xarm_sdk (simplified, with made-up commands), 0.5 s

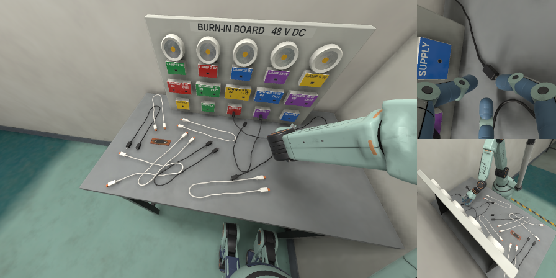R 488 -40 846, 67 -38 -64, -55 33 -77, 26, tips 0 -21 146, 18 11 146, -18 10 146. Base. Head 10 54. Camera 74 223 1323, 59 10 -80, 17 -99 0
arm.set_servo_cartesian([487.5, -39.9, 846.4, -129.8, 0.7, -120.2])
arm.set_gripper_position(157)
arm.move_thumb(0.0, -20.8, 146.2)
arm.move_index(18.5, 10.7, 146.5)
arm.move_middle(-18.5, 10.5, 146.3)
base.move(0.0, 0.0, 0.0)
head.move(9.9, 53.6)

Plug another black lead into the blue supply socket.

arm.set_servo_cartesian([512.8, -60.0, 828.8, -129.9, 0.7, -121.3])
arm.set_gripper_position(156)
arm.move_thumb(0.0, -20.8, 145.9)
arm.move_index(18.3, 10.7, 146.5)
arm.move_middle(-18.4, 10.5, 146.1)
base.move(0.1, 0.0, 0.0)
